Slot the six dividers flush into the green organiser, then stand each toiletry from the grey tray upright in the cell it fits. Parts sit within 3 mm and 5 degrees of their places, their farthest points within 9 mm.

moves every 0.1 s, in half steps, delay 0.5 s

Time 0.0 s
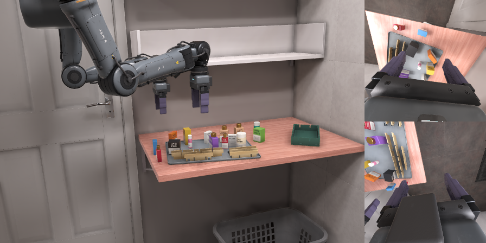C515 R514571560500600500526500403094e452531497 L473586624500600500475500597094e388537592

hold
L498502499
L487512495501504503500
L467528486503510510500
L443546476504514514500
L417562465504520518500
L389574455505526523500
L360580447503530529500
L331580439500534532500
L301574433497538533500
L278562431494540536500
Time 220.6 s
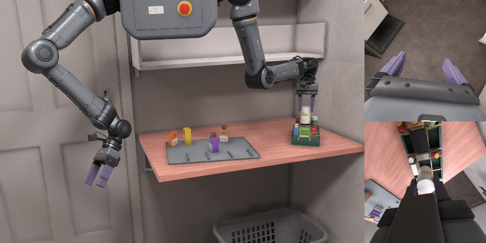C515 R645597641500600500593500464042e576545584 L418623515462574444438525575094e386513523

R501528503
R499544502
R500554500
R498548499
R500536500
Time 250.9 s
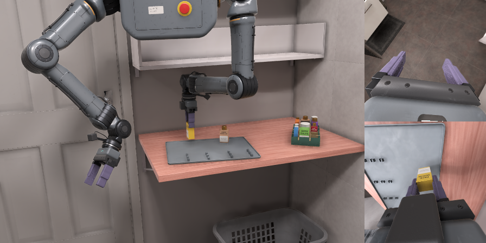C515 R508609640500600500476500597036e555550565 L418623515463574444438525575094e386513523

R606490493501512498500e482492466
R604490492500512500500e473494476
R606488493500514500500e469498487
R606488493501514498500e468500500
R606488493501512498500
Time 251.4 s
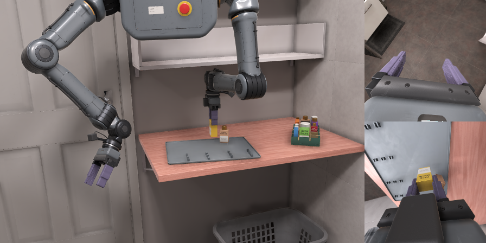C515 R536606635499600500489500599036e560548549 L418623515463574444438525575094e386513522

R606488493498514499500
R606488493498514499500
R608488493501512498500
R606490493501512498500
R604490494500514500500
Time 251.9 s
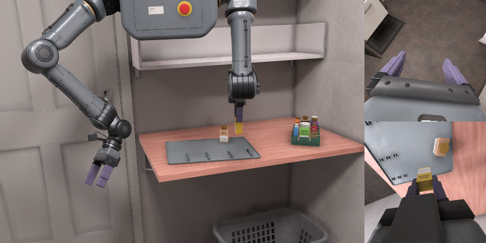C515 R566603632500600500501500600036e551547543 L418623515462574444438525575094e386513523

R608488495500514500500
R608486495501514498500
R608488493499512497500
R606488493498512499500
R606486493500514500500
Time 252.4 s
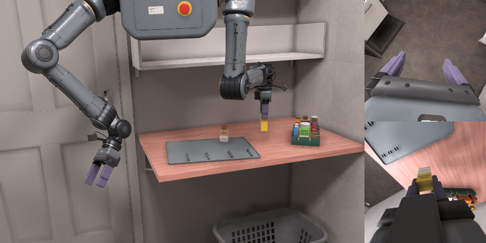C515 R596600630500600500514500599036e546549553 L418623515462574444438525575094e386513523

R606488493501514498500
R604490492501512498500
R597490494500510500500
R573498496500508500500
R548510496
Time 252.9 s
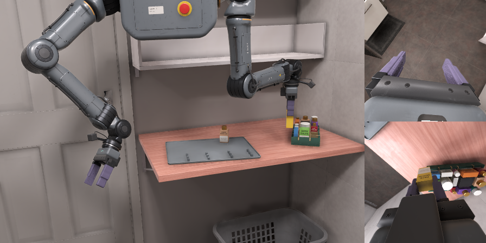C515 R625596628499600500526500597036e556550568 L418623515463574444438525575094e386513522

R520516496
R507512498
R502508501
R500502500
hold
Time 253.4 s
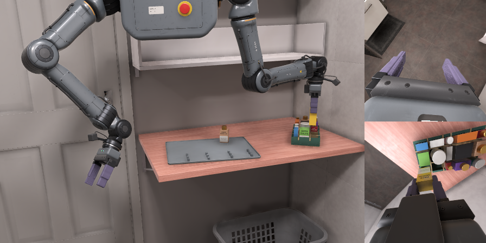C515 R650595626499600500535500594036e572547579 L419623515463574444438525575094e386513522

hold
R499512502
R499528502
R499544502
R500552500
R500548500
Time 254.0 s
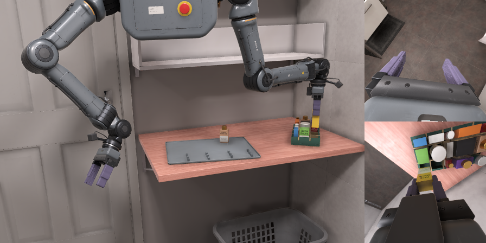C515 R652597626500600500535500594036e574547580 L418623515462574444438525575094e386513523

R500538500
R500530500
R500528500
R500526500
R500520500
